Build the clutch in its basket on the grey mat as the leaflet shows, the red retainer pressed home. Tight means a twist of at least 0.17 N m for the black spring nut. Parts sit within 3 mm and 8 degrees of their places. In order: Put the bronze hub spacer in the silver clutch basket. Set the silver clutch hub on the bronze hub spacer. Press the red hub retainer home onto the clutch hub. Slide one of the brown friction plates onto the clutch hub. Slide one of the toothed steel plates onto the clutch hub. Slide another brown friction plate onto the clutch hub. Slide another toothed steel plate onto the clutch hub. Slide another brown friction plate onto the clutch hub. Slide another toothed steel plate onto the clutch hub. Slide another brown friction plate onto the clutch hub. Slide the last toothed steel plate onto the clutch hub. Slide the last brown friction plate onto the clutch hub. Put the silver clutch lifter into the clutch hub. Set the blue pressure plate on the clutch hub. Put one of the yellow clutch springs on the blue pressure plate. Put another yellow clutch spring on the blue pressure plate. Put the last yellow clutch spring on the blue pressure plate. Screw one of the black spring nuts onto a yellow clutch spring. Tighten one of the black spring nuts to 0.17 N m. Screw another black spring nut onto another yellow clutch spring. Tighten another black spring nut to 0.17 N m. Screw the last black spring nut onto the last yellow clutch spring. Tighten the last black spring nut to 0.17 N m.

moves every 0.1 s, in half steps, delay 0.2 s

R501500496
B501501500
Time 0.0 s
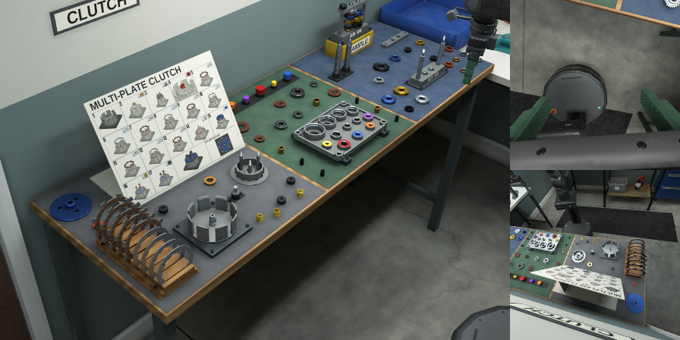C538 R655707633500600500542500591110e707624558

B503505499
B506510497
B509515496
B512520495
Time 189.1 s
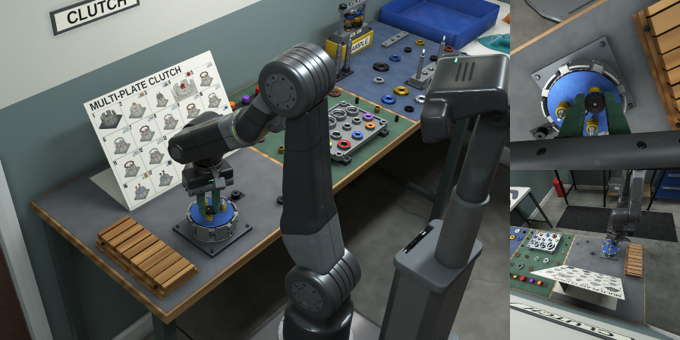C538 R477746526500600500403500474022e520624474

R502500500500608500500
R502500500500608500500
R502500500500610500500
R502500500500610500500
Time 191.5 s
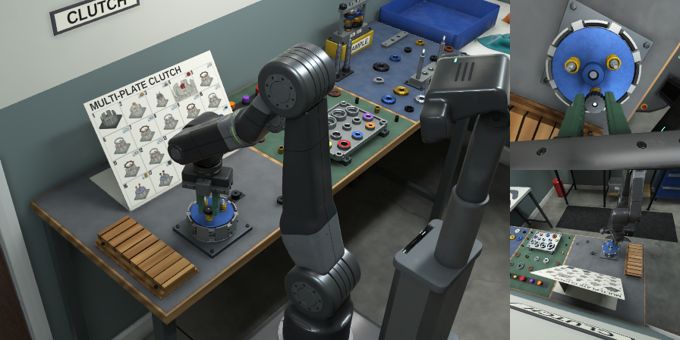C538 R477747526500600500596500470023e520624474

R502500500500502500500
R502500500500502500510
R502500500500502500508
hold
hold
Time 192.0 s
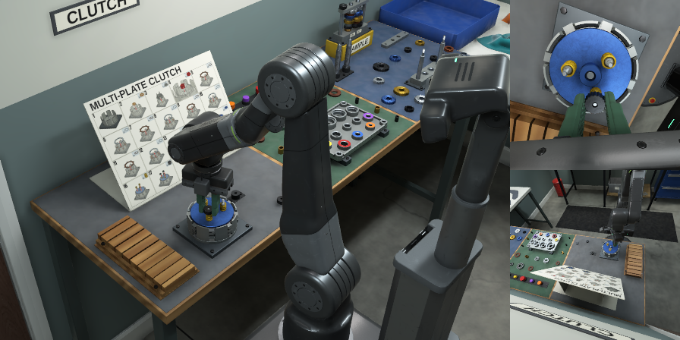C538 R477747526500600500595500467029e520624474

R500498498
hold
hold
hold
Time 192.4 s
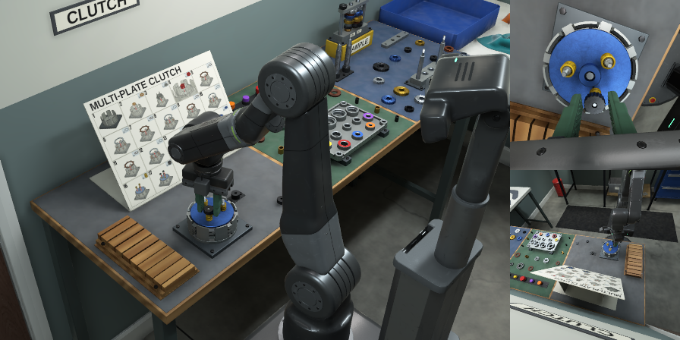C538 R477747526500600500594500467030e520624474

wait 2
R502478500
R505456503500496500513
R521456514500484500500
R536468528500470500500
R552484540500446500500
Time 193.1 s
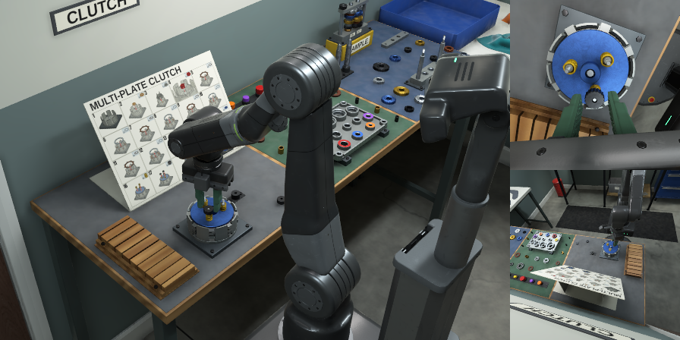C538 R478741527500600500595500470030e525623471

R563496547500426500500
R564506547500416500500
R563512547500412498500
R563516547502412499500
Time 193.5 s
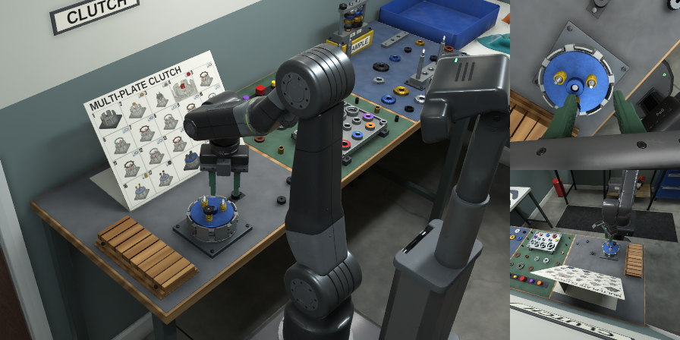C538 R490738536499600500599501514043e528623473

R561518546502414500500
R561522544500414498500
R559524544500414498500
R557528543500414498500
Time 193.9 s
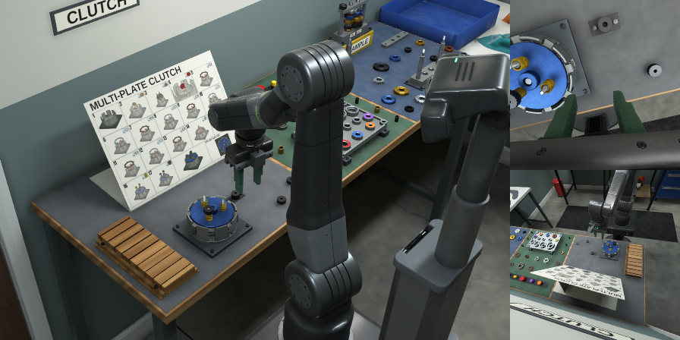C538 R504742546499600500569501572043e527624480

R558532541502414500500
R556544541502424500500
R552552538500440498500
R533552525500464498500
